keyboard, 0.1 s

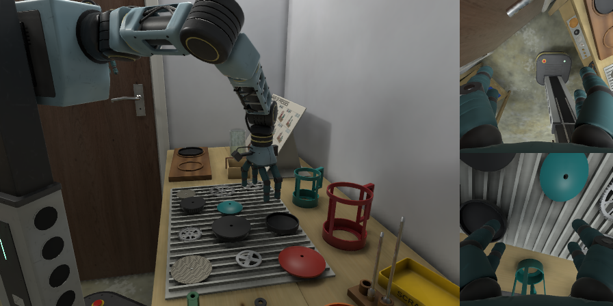R 84 362 762, 0 100 1, -49 -1 87, 96, tips 19 -56 131, 19 56 131, -19 55 131, -19 -55 131. L -521 52 1208, 0 100 0, 91 0 -41, 112, tips 19 66 131, 19 -66 131, -19 -66 131, -19 66 131. Base. Camera 1201, 0 32 95, 100 1 0

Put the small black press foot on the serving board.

R> d10 f1 s17 e3
